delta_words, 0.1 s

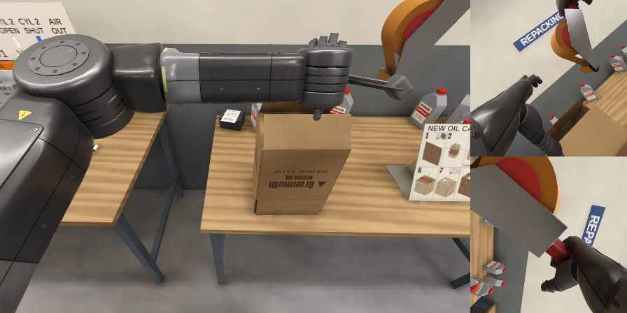R 517 68 567, 74 53 42, -48 -4 88, 11, tips 3 14 126, 20 41 65, 5 40 65, -10 34 62, -20 33 60. L 203 221 465, 22 81 55, -30 59 -75, 96, tips 15 36 106, 21 -130 107, 4 -130 108, -12 -131 105, -31 -124 84. Base. Head 0 43. Camera 1481, 0 69 72, 100 0 0

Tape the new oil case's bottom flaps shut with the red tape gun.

R left 2 up 2 near 1 tipleft 1 close 11t500507500i500502494m499502493r499502493l501503494 L left 2 up 1 near 1 close 1t500501500i500500500m500500500r500500500 B500500500 E499500
